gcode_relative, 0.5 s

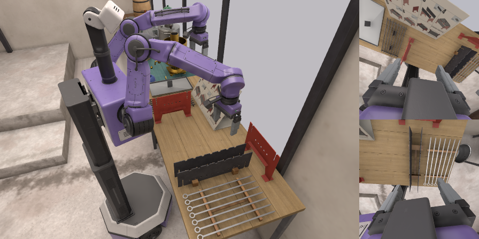R 369 -427 367, 0 0 -100, 0 -100 0, 94. L 528 -11 458, 0 0 -100, 0 -100 0, 94. Base. Camera -118 -891 991, 38 64 -67, 85 -53 -3

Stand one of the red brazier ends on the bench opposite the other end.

M100 (base) 27.7 -0.1 -0.7
